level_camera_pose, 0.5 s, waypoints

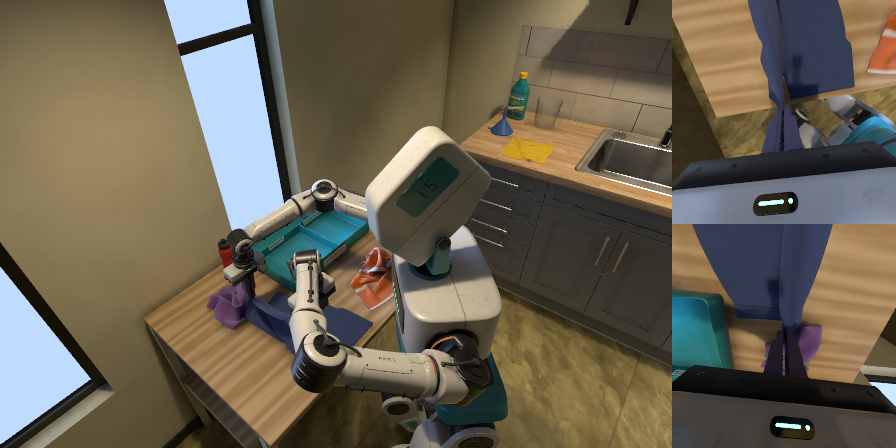R -365 1023 941, -9 99 9, -69 0 -72, 5. L -118 936 718, 0 100 0, 69 0 73, 3. Base. Camera 1132, -4 62 79, 100 7 0
R409756485491599509431500428005 L470734429500600500569500573003 B500500500

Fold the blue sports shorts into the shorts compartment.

R404756471489599508438500422000 L471734421500600500562500578005 B500500448
